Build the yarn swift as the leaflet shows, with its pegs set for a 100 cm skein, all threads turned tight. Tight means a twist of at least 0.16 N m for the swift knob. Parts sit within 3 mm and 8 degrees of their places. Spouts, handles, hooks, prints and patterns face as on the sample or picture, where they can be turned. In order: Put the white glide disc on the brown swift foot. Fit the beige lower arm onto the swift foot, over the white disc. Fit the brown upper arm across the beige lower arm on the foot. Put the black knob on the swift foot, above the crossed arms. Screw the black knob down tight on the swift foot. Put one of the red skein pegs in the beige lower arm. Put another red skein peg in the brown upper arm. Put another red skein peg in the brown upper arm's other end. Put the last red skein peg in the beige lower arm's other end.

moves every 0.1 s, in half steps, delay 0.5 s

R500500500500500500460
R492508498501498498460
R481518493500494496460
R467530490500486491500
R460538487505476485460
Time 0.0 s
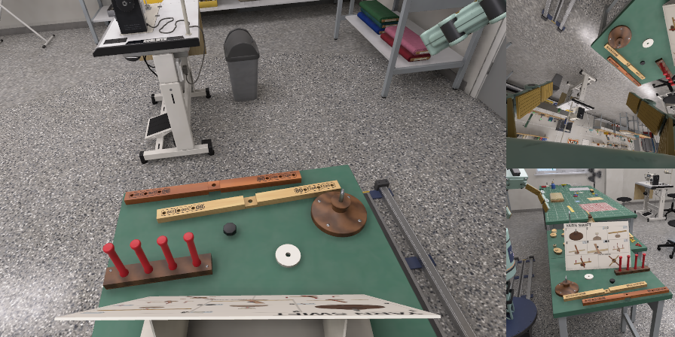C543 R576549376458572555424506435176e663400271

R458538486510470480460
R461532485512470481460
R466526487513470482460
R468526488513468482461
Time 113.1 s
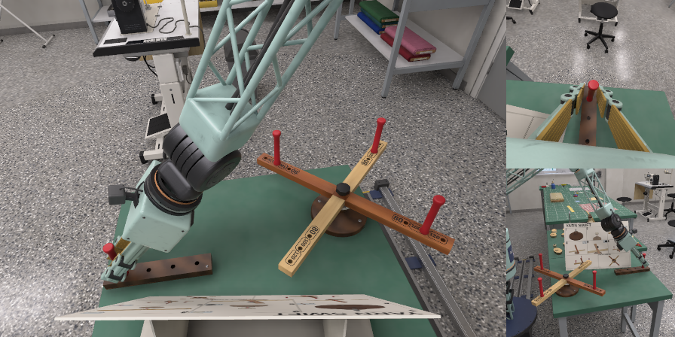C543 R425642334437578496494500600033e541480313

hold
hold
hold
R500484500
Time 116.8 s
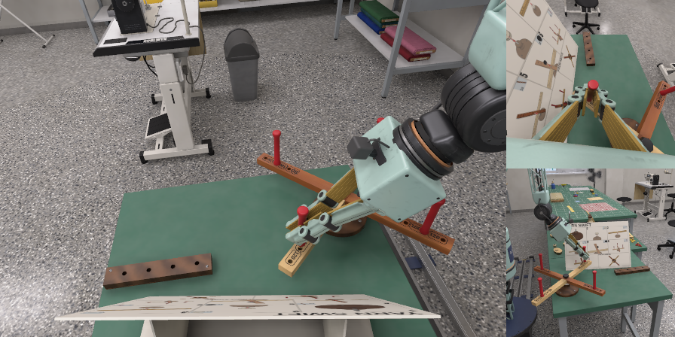C543 R515624338438578507510500599012e581441323

hold
hold
R500502500
R501494503497500501500
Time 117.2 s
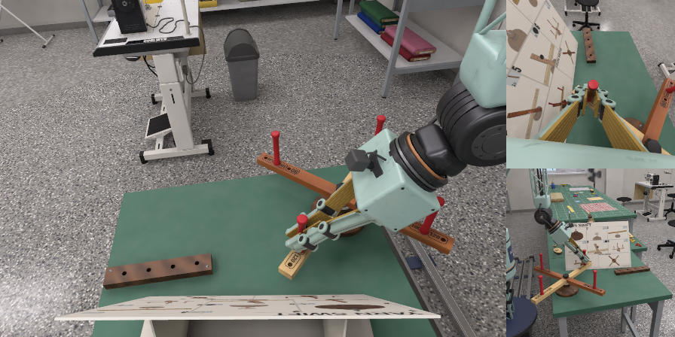C543 R515629338437578507510500599012e577446326

R501488503
R499486502497500501500
hold
R500496500500500500525
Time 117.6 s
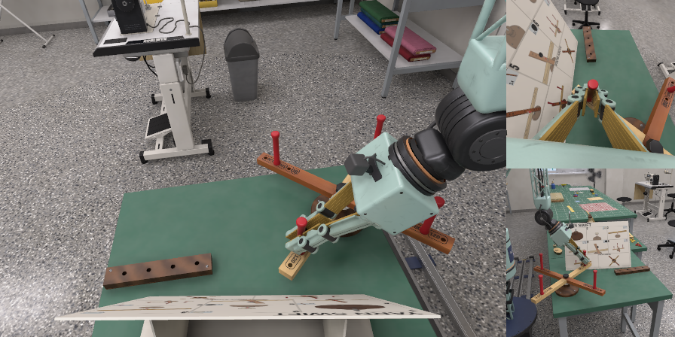C543 R515630338438578507510499599012e576447326

hold
hold
hold
hold
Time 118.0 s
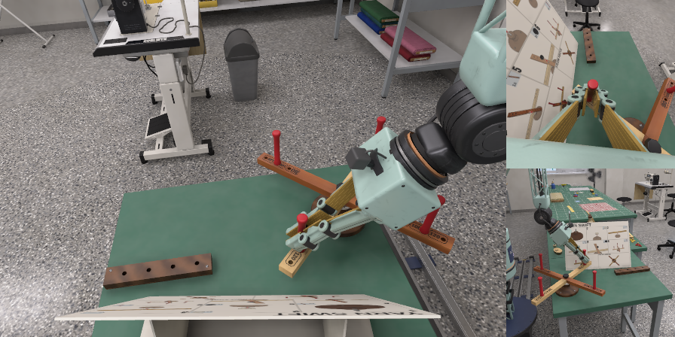C543 R515628338437578506510501599012e578445326

hold
R502500501
R512494499
R526484497
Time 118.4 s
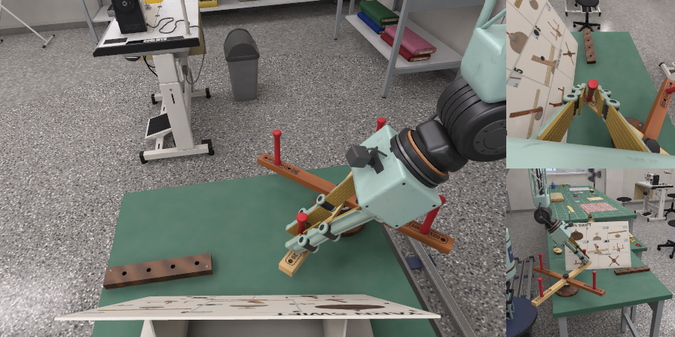C543 R515628338437578506510501599032e579445326

R546470494
R556456495
R547432495
R530412495500500500523
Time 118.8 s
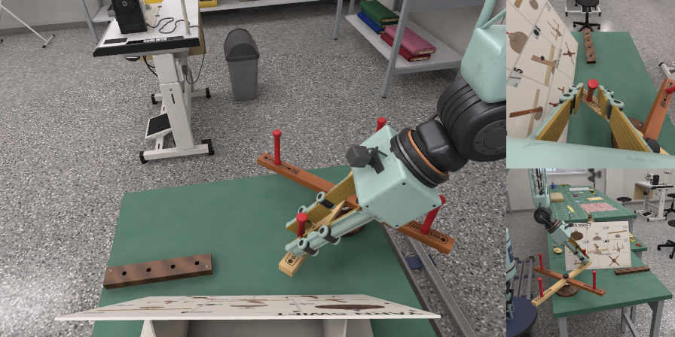C543 R515628338437578506510501599037e579445326

R513406497
R504414502
R501438503
R505460503
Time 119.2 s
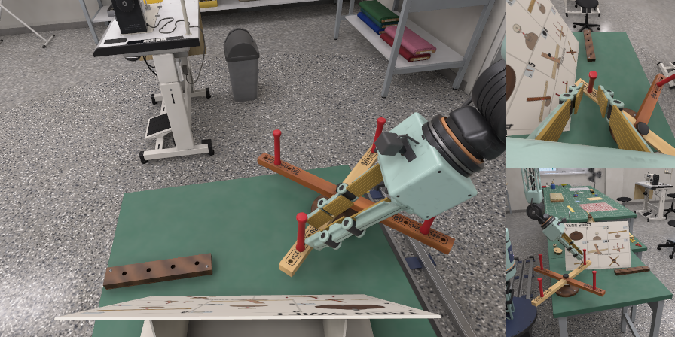C543 R525620337437577506511501599037e586439325

R504482502
hold
hold
hold
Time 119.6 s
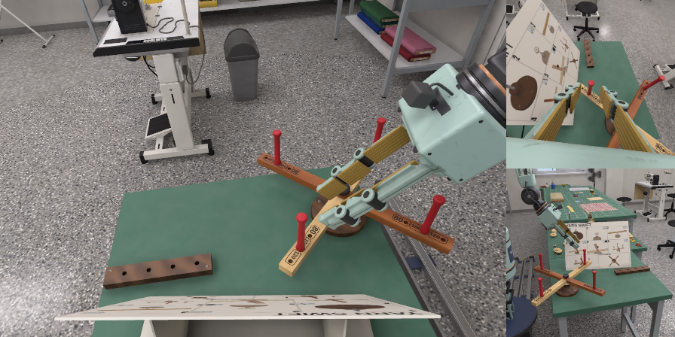C543 R528601336437577506511500599058e604423313

hold
hold
hold
hold
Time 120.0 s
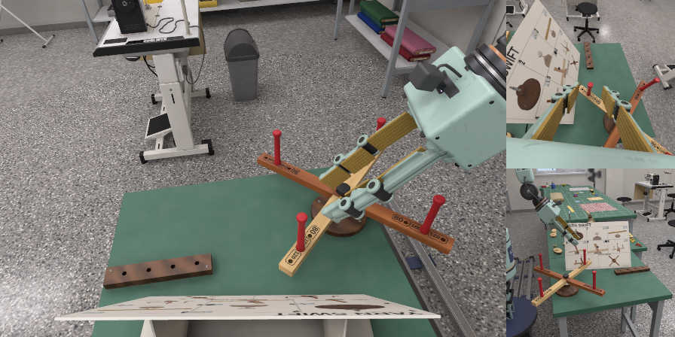C543 R528598337437578506510501599060e609420310

hold
hold
hold
hold
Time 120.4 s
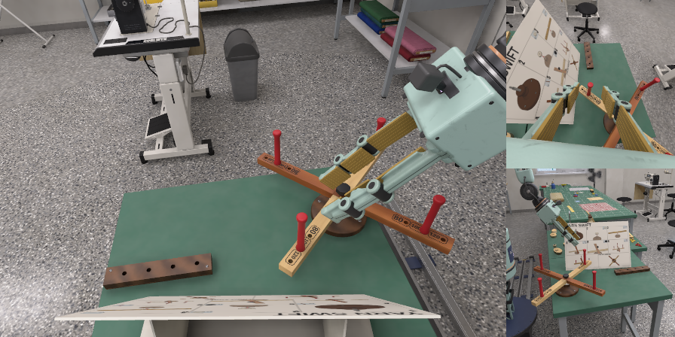C543 R528598337437577506510501599060e609420310

hold
hold
hold
hold
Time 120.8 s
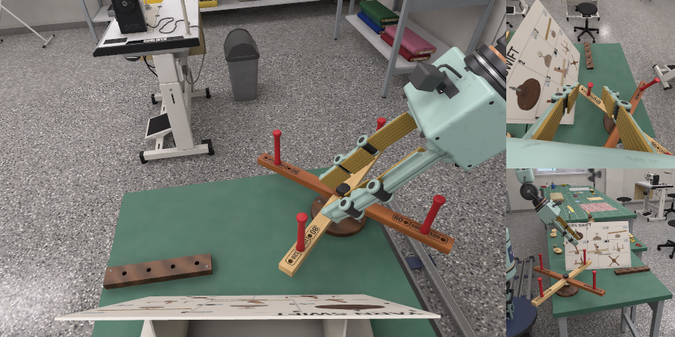C543 R528598337437577506510501599060e609420310

done
